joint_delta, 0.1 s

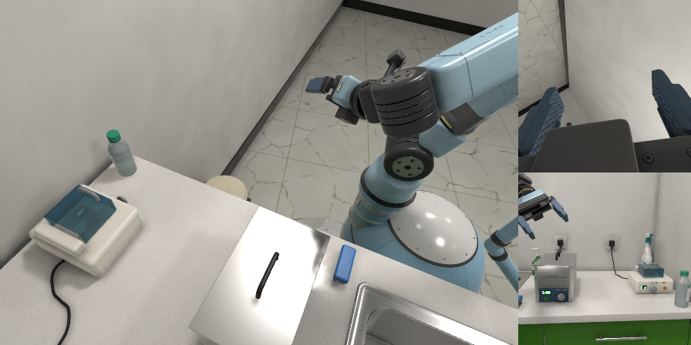R joints -4 -21 51 124 -40 85 -37, 409 205 1244, 55 -64 -54, 83 33 45, 94. Camera 350 785 1632, 22 -61 -76, -91 -40 6

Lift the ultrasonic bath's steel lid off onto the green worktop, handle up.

R473502469476565464486500
